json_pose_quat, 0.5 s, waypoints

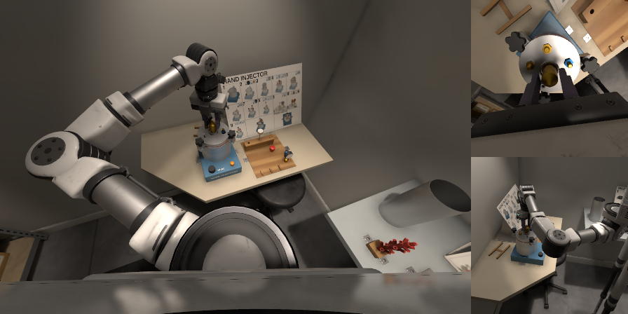R 688 79 209, 0 0 -100, -25 -97 0, 34. Base. Head -1 55. Camera 242 -1 624, 57 -1 -82, -2 -100 0
{"arm": {"position": [0.688, 0.079, 0.209], "rotation": [0.001, -0.992, 0.128, -0.001], "gripper": 0.034}, "base": [0.000, 0.000, 0.000], "head": [-0.017, 0.959]}

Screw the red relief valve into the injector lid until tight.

{"arm": {"position": [0.689, 0.071, 0.258], "rotation": [0.001, -0.997, 0.072, -0.001]}, "head": [-0.018, 0.959]}
